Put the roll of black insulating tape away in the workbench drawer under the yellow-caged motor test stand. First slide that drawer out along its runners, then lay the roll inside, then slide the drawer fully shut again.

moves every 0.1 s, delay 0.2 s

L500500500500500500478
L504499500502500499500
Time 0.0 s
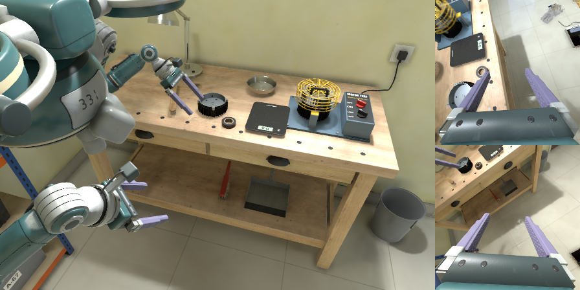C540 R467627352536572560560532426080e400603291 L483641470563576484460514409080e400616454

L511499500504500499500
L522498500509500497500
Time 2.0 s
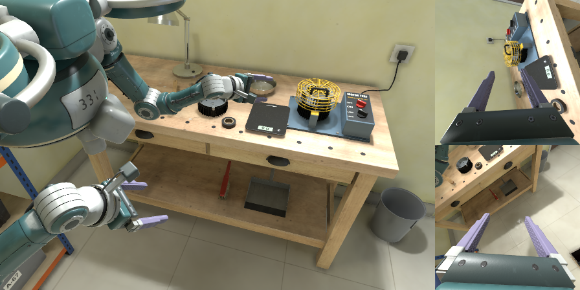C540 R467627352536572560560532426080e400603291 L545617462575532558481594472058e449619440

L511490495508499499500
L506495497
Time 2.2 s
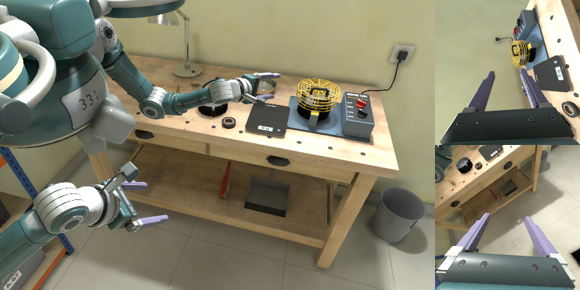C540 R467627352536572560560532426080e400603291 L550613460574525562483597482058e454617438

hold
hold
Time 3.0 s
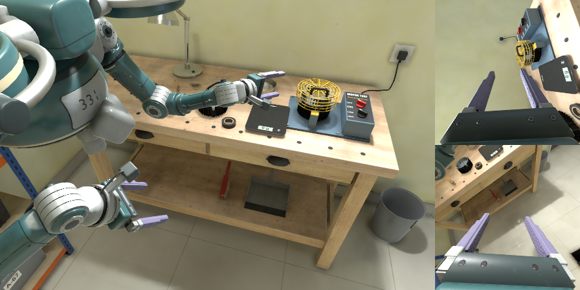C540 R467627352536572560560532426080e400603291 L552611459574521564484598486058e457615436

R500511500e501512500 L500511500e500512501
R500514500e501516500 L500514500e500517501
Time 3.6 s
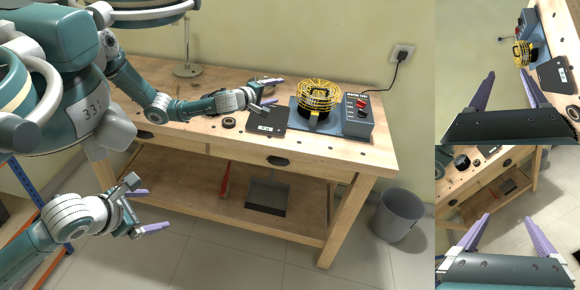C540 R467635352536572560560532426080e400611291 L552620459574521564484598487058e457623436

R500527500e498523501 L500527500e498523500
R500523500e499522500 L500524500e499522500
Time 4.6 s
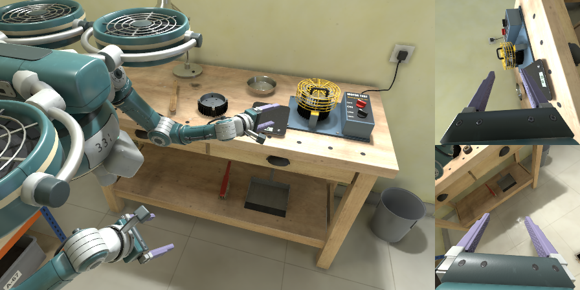C540 R467658352536572560560532426080e399631291 L552642459574521564484598487058e456644436

R500521500e500522500 L500522500e500522500
R500520500e500521500 L500521500e500522500
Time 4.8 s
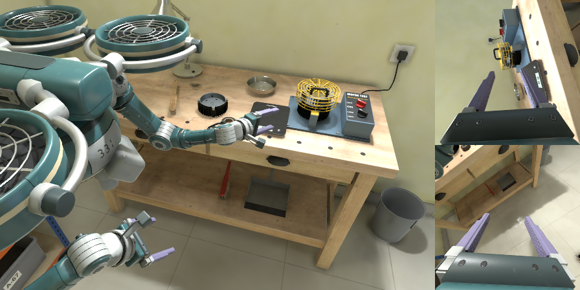C540 R467662352536572560560532426080e399636291 L552647459574521564484598487058e456648436

R500522500e500521500 L500522500e500522500
R500523500e499522500 L500522500e500522500
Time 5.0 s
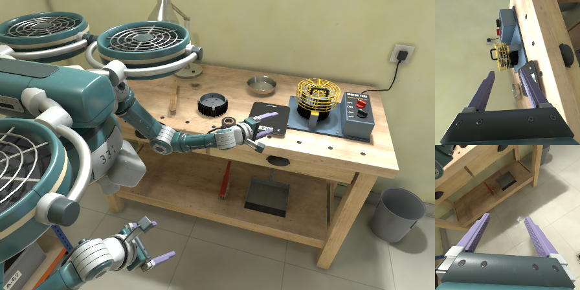C540 R467668352536572560560532426080e399642291 L552652459574521564484598487058e456655436

R500523500e500522500 L500522500e500522500
R500521500e500521500 L500521500e500522500
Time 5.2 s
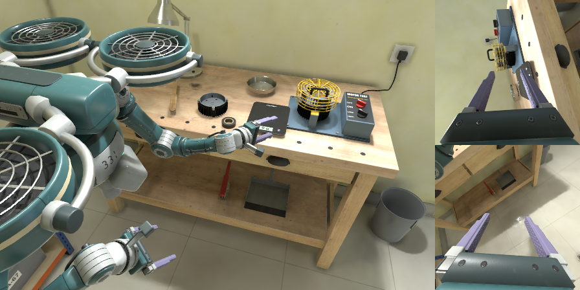C540 R467672352536572560560532426080e399647291 L552657459574521564484598487058e456659436

R500521500e500522500 L500521500e500522500
R500521500e500522500 L500521500e500522500
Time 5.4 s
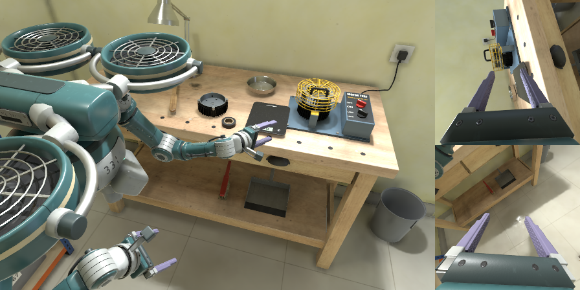C540 R467676352536572560560532426080e399649291 L552660459574521564484598487058e456661436

R500523500e500522500 L500522500e500522500
R500522500e500522500 L500522500e500522500
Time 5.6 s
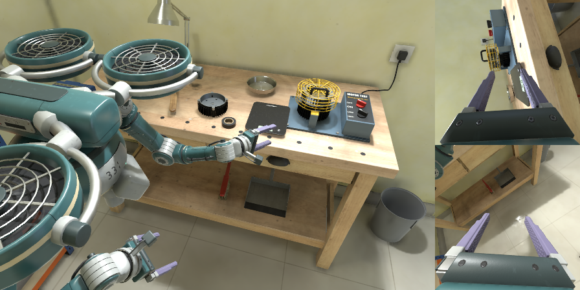C540 R467680352536572560560532426080e399654291 L552664459574521564484598487058e456666436

R500521500e500522500 L500522500e500522501
R500522500e500522500 L500522500e500522501
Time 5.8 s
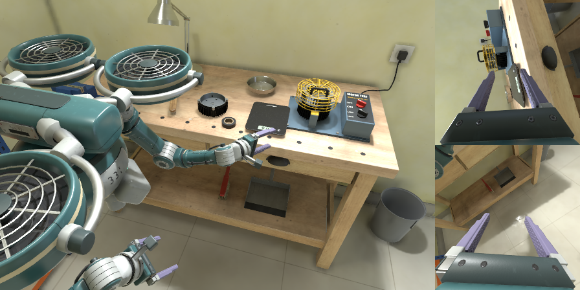C540 R467685352536572560560532426080e399658291 L552669459574521564484598487058e456670436

R500522500e500522500 L500522500e500522500
R500522500e500522500 L500522500e500522500
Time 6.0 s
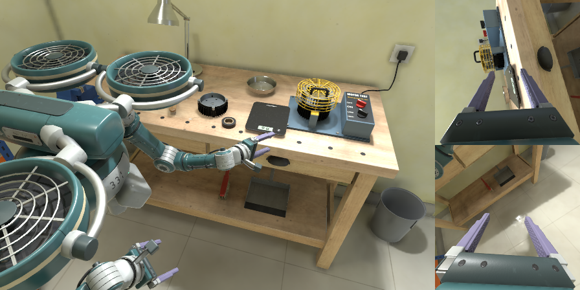C540 R467690352536572560560532426080e399665291 L552674459574521564484598487058e457677436

R500522500e500522500 L500522500e499522500
R500523500e499522500 L500523500e499522500
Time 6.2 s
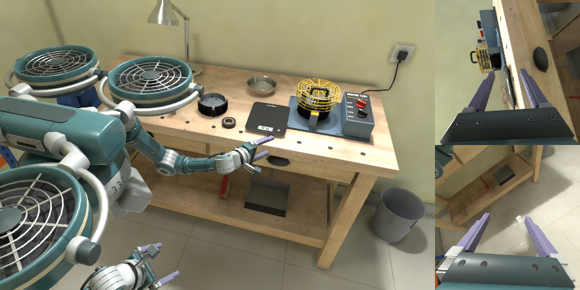C540 R467695352535572560560532426080e399669291 L552679459574521564484598487058e456681436

R500521500e500521500 L500521500e500522500
R500521500e500521500 L500521500e500522500
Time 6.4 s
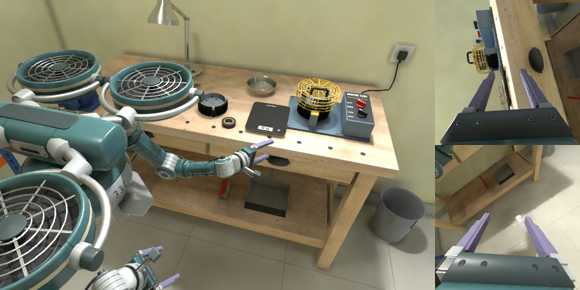C540 R467699352536572560560532426080e399674291 L552684459574521564484598487058e456686436

R500521500e500521500 L500521500e500522500
R500521500e500521500 L500521500e500522500
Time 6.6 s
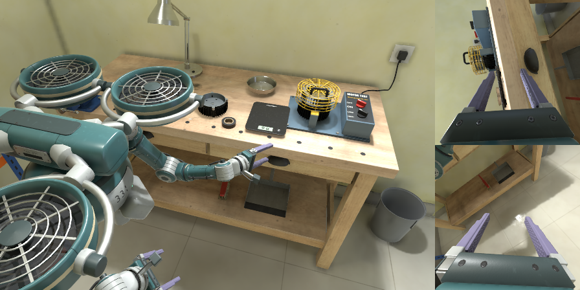C540 R467703352536572560560532426080e399678291 L552688459574521564484598487058e456690436

R500521500e500522500 L500522500e500522500
R500522500e500522500 L500522500e500522500
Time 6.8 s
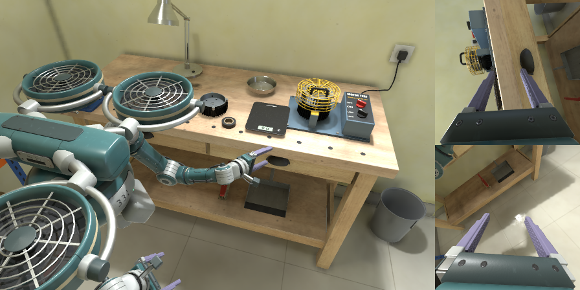C540 R467707352536572560560532426080e399680291 L552691459574521564484598487058e456692436

R500522500e499522500 L500522500e500522500
R500522500e500522500 L500521500e500522500
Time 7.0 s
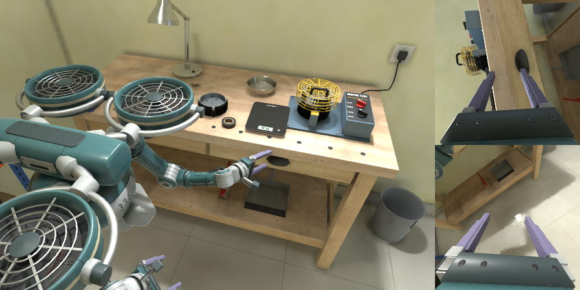C540 R467711352536572560560532426080e399685291 L552696459574521564484598487058e456697436

R500521500e500522500 L500521500e500522500
R500518500e501520499 L500518500e501521500
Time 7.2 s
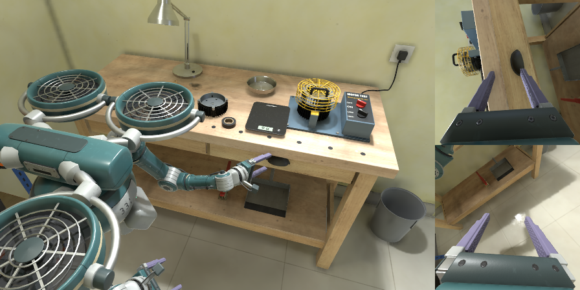C540 R467717352536572560560532426080e399691291 L552701459574521564484598487058e456704436

R500515500e502519499 L500515500e501520500
R500512500e501515499 L500511500e501515500
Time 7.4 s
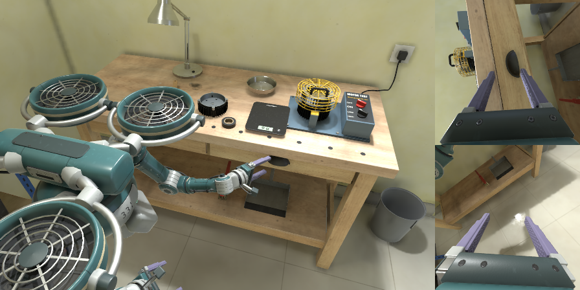C540 R467720352535572560560532426080e399694291 L552704459574521564484598487058e456706436

R500508500e501509500 L500508500e500509500
Re500504500 Le500504500
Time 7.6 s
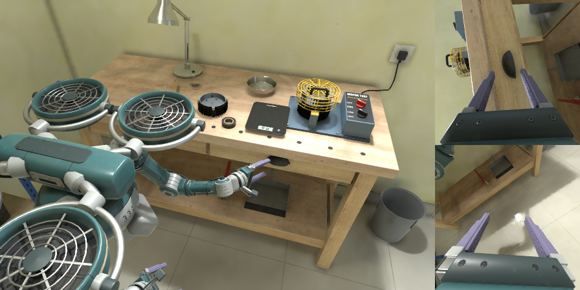C540 R467723352536572560560532426080e400698291 L552707459574521564484598487058e457710436

hold
hold
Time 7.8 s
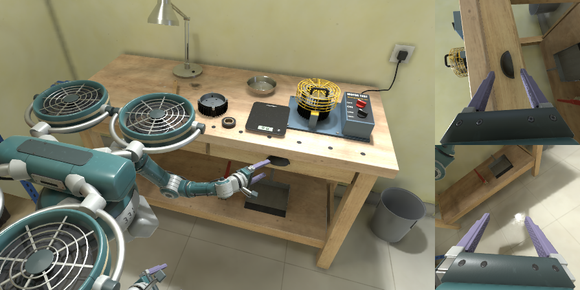C540 R467724352536572560560532426080e400700291 L552708459574521564484598487058e457712436

L501501500
L506502505
L512503512
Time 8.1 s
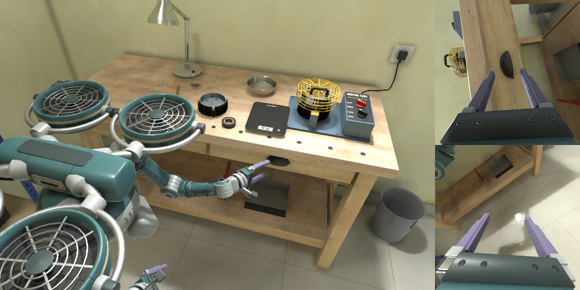C540 R467724352536572560560532426080e400700291 L552708459574521564484598487058e457712436

L521505521499500500500
L526507526
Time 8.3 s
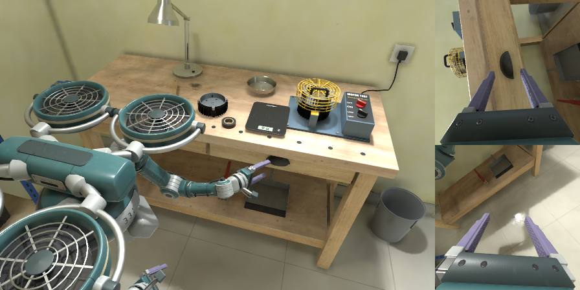C540 R467724352535572560560532426080e400700291 L553709460574521564484598487058e458711437

L525507524
L519505518
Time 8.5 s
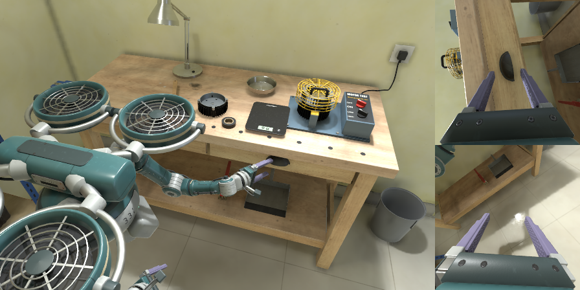C540 R467724352536572560560532426080e400700291 L556710463574521564484598486058e460710438

L514504512
L510503509
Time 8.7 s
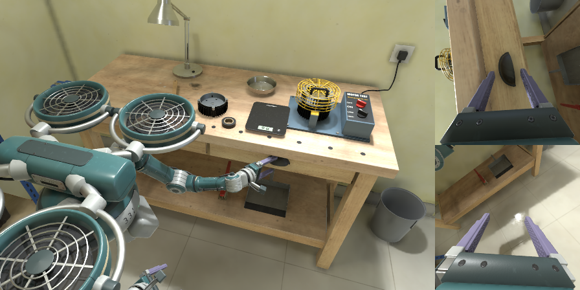C540 R467724352536572560560532426080e400700291 L563711470574521564484598486058e465706439

L505502505500501500500
L502501501
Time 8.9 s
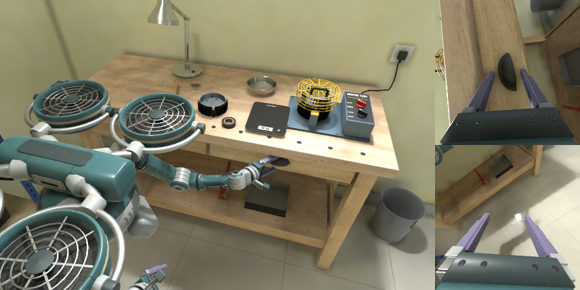C540 R467724352536572560560532426080e400700291 L565712472574521564484598486058e466705440

hold
hold
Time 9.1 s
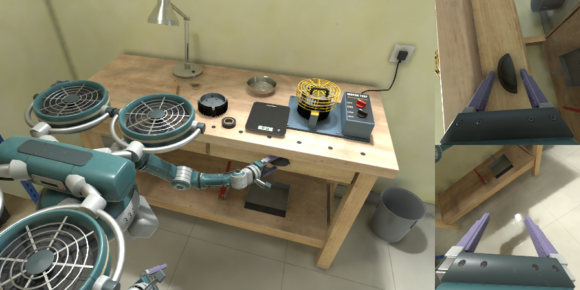C540 R467724352536572560560532426080e400700291 L566712473574521564484598486058e467704440

hold
L500500500500500500460
L500500500500500500460
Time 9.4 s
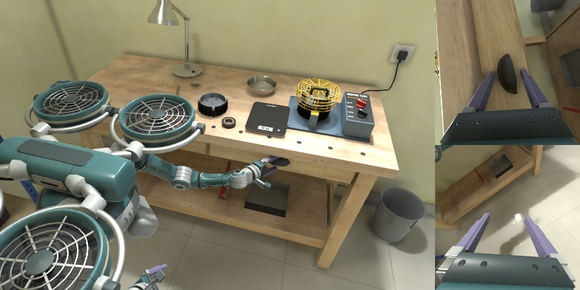C540 R467724352536572560560532426080e400700291 L566712473574521564484598486058e467704440

L500501500500500500460
L500501500500500500460
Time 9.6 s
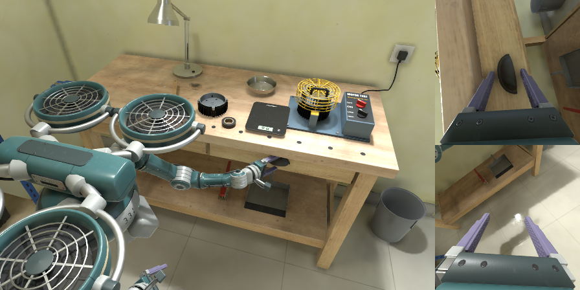C540 R467724352536572560560532426080e400700291 L566712473574521564484598486057e467704440

L500500500500500500460
L500500500500500500464
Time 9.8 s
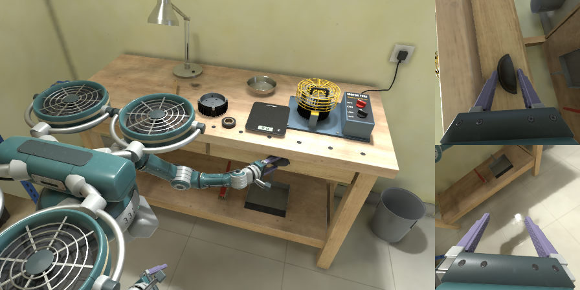C540 R467724352536572560560532426080e400700291 L566712473574521564484598486038e467704440

hold
hold
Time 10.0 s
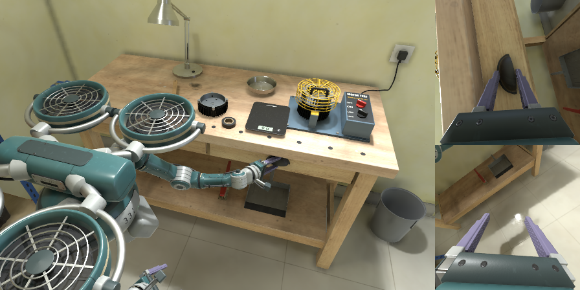C540 R467724352535572560560532426080e400700291 L566712473574521564485598486036e467704440

L499501496
L497503489
L493503475
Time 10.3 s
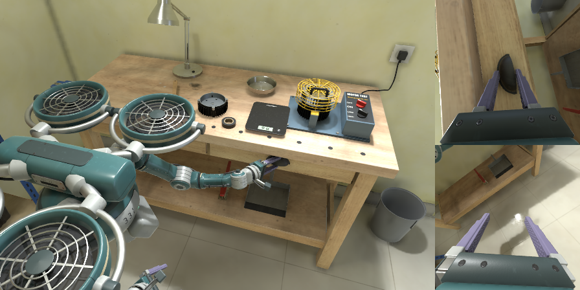C540 R467724352536572560560532426080e400700291 L566712473574521564485598486036e467704440

L488503458
L483503442
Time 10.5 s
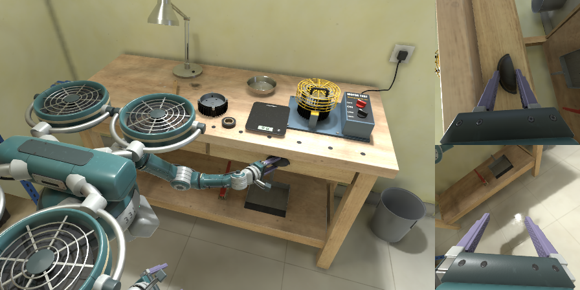C540 R468724353536571560560532426080e400700291 L566712471573520565486598486036e466705438

L482503437e492508476
L484502444e493505477
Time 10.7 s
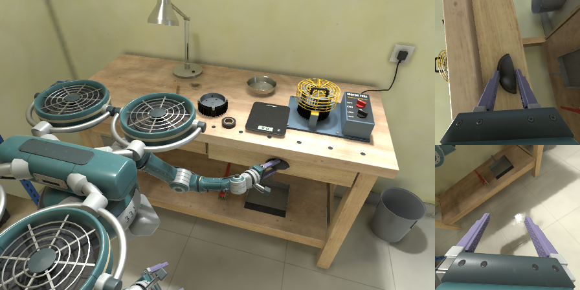C540 R468724353536571560560532427080e400700291 L564712464574520565486598486036e465706436

L486502451e494502476
L485501450
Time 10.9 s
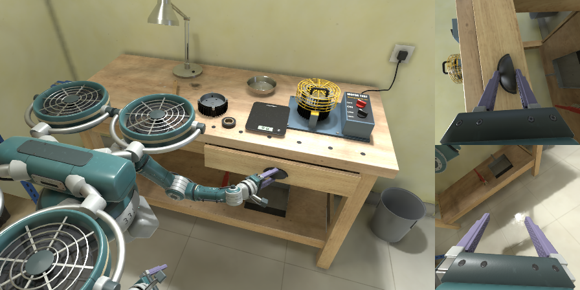C540 R467724352535572560560532426080e400700291 L559712449574520564486598486036e463708429

L484501446
L484500445
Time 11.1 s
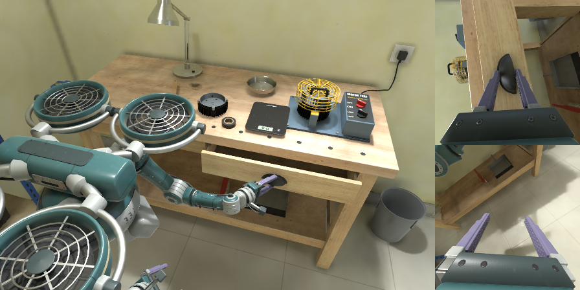C540 R467724352536572560560532426080e400700291 L558712443574520564486598486036e462708426

L484500446
L485500451
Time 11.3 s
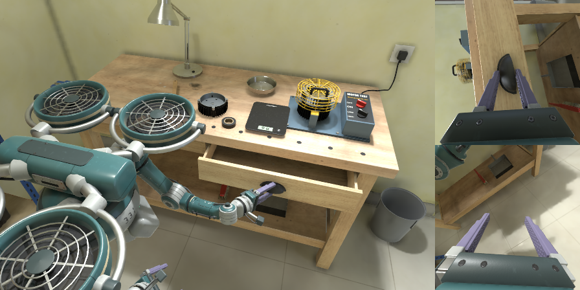C540 R467724352536572560560532426080e400700291 L554712432574520564486598486035e461708421

L487499456
L490499466
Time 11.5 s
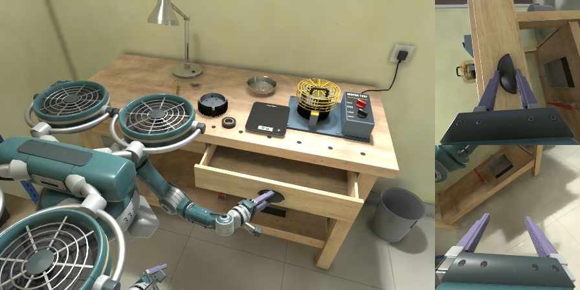C540 R467724352536572560560532426080e400700291 L552712422574520564486598486035e461706415

L493499477
L496498487
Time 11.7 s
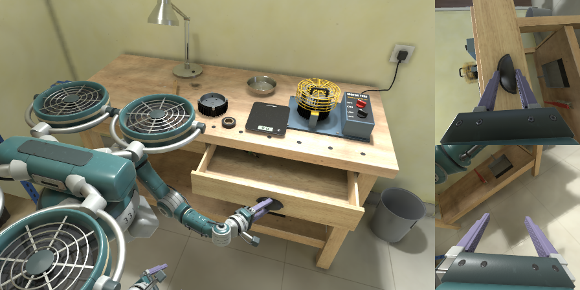C540 R467724352535572560560532426080e400700291 L549712414574520564486598485035e460704409

hold
hold
